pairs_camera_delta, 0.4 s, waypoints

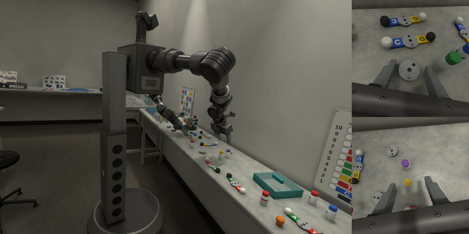R 274 130 979, 33 80 50, 58 25 -77, 58. L 88 127 1401, 71 70 12, -6 23 -97, 58. Base. Camera 467, 9 -97 -24

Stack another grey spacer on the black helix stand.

R: position x=+0 y=+0 z=+0 | L: position x=-1 y=+4 z=+2 rotation rx=+0.0 ry=+0.5 rz=+0.2 grip=-22
